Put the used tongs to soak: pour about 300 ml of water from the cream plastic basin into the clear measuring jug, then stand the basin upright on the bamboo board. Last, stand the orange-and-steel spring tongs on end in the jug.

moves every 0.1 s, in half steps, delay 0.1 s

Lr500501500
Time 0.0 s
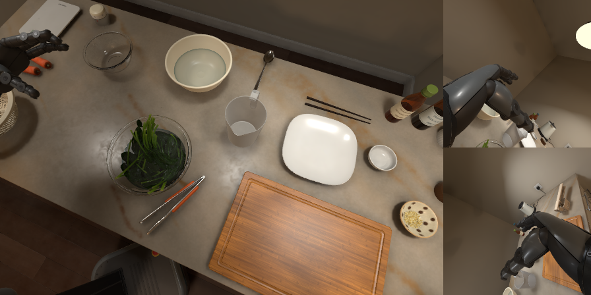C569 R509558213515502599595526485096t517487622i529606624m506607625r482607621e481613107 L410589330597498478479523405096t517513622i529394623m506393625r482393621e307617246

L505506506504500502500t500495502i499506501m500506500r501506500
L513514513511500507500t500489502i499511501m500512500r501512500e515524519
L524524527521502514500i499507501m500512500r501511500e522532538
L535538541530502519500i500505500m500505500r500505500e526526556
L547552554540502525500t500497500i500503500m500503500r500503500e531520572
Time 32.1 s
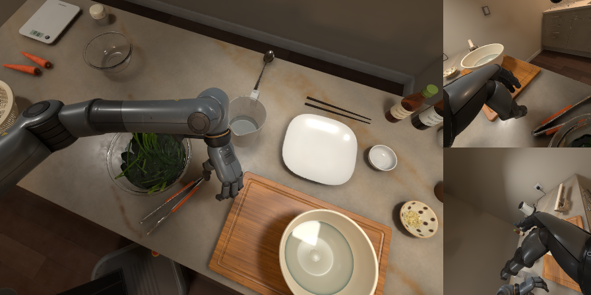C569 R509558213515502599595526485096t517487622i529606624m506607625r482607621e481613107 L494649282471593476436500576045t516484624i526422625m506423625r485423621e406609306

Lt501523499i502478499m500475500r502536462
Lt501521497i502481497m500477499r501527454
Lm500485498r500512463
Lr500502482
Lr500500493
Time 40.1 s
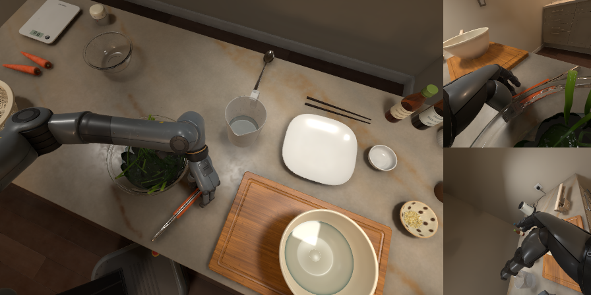C569 R509558213515502599595526485096t517487622i529606624m506607625r482607621e481613107 L480672281472593475434500575025t517472623i527420625m506440625r486457556e392618307

L500506500m500520490
Lt500475491m500519491
hold
L502508499
hold
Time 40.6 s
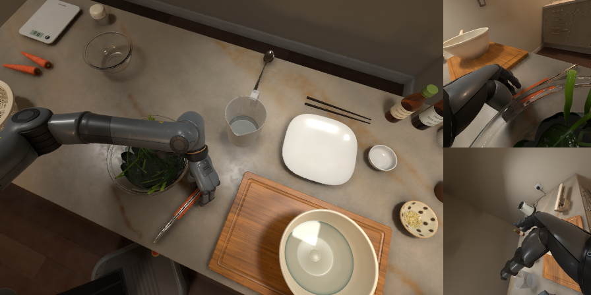C569 R509558213515502599595526485096t517487622i529606624m506607625r482607621e481613107 L480672281472593475434500575023t518471623i526423625m506440625r486457556e392618307

hold
hold
hold
L500508500
hold
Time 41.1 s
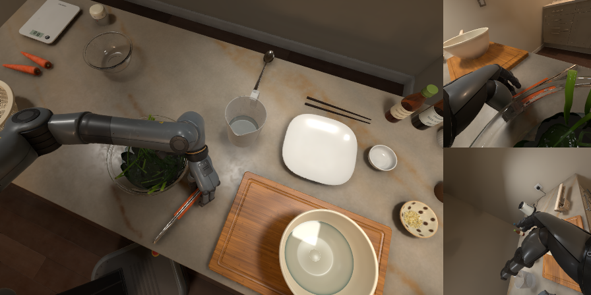C569 R509558213515502599595526485096t517487622i529606624m506607625r482607621e481613107 L480672281472593475434500575023t518471623i526423625m506440625r486457556e392618306

hold
hold
hold
hold
L500504500
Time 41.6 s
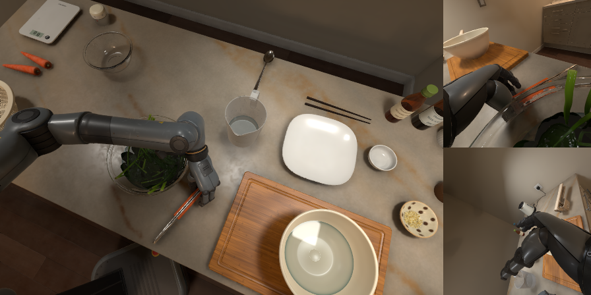C569 R509558213515502599595526485096t517487622i529606624m506607625r482607621e481613107 L480672281472593475434500575023t518471623i526423625m506440625r486457556e392618307

L500502500
L502500499t499476491m500520490
hold
Lm500521489
Lt497483494i501496500m500518491
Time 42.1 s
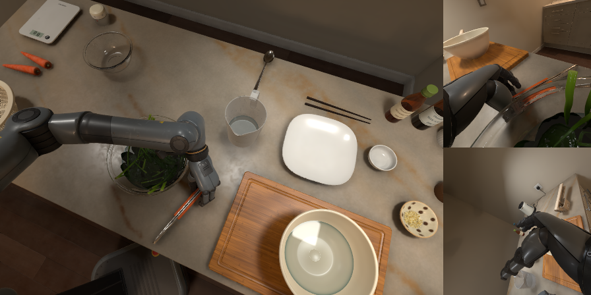C569 R509558213515502599595526485096t517487622i529606624m506607625r482607621e481613107 L480672281472593475434500575023t518471623i526423625m506439625r486457556e392618307

Lt497487496i501494500m500517492r500499500
Lt496493498i501491500m500514494
hold
Lt497490498m500513494
Lt498491498i500499500m500509496
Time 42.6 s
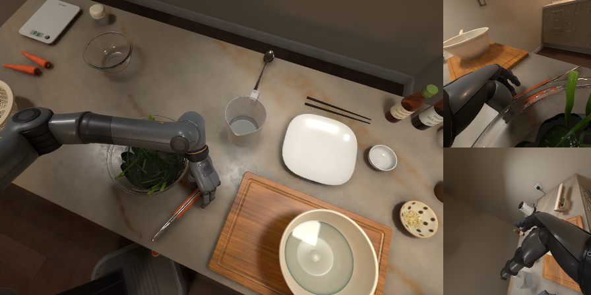C569 R509558213515502599595526485096t517487622i529606624m506607625r482607621e481613107 L480672280472593475434500575030t516474623i527414625m506441625r486457556e392618307

L498498501t500496499i500501500m500503499
Lt501499500i500502500m500499500
Li500503500
Lt501499500i500498499m500503499r501503511
Li500503499m500503498
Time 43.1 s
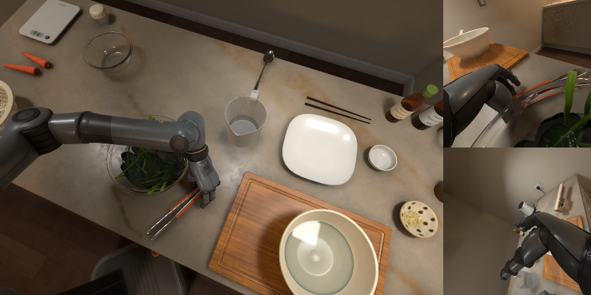C569 R509558213515502599595526485096t517487622i529606624m506607625r482607621e481613107 L480672281472593475433500575035t516478624i527415625m506437626r486457556e392618307

Li499508499
Li499512500m500503499
Lt500497499i499512500m500502499
Lt500493499i500498500m500504498r500500499
Lt500491498i500495500m500505498r500500497
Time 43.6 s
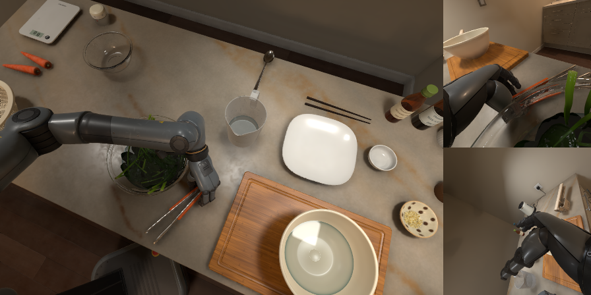C569 R509558213515502599595526485096t517487622i529606624m506607625r482607621e481613107 L480672281472593475433500575031t517479624i526427625m506436626r487460567e392618307

Lt500490499i501495500m500506498
Lt501482496i500504500m500511496r500500497
Lt502473492i499511499m500516493r500500497
Lt502472490i499512498m500518492r500500497
Lt501474490i499511497m500520491r500500497
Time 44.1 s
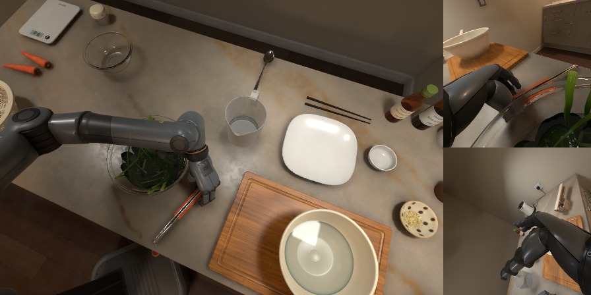C569 R509558213515502599595526485096t517487622i529606624m506607625r482607621e481613107 L480672281472593475433500575019t518469623i526429624m506438625r487460562e392618307

Lt500475491i499508498m500523490r500500497
Li500506499m500523489
Lr500499497
Lt499481494i500501500m500520491
Lt499483494i501500500m500519491
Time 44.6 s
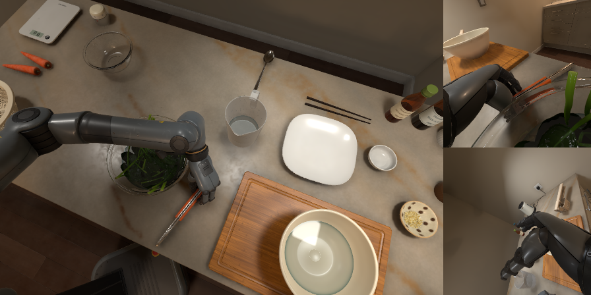C569 R509558213515502599595526485096t517487622i529606624m506607625r482607621e481613107 L480672281472593475433500575017t519469623i525433623m506438626r487459558e392618307

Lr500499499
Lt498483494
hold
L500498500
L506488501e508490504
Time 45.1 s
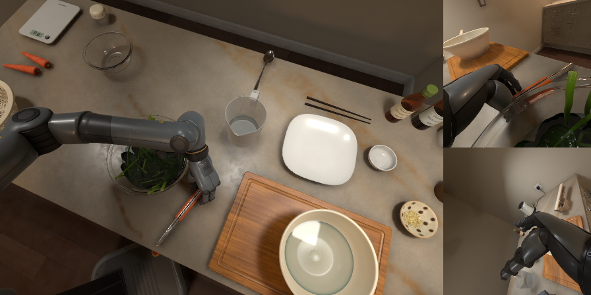C569 R509558213515502599595526485096t517487622i529606624m506607625r482607621e481613107 L480672281472593475433500575018t519469623i525432623m506438626r487458557e392618307

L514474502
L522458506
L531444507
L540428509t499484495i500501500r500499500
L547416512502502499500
